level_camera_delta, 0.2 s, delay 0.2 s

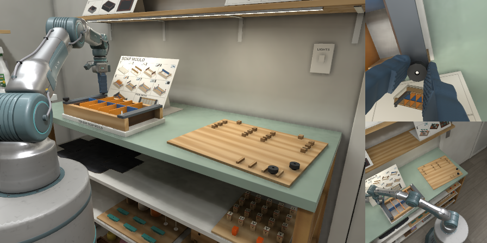R -417 262 1343, 0 100 0, -43 0 90, 25. Base. Camera 359, 0 30 95, 100 -1 0

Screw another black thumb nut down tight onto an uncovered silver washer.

R511501500501605500475 B500500500
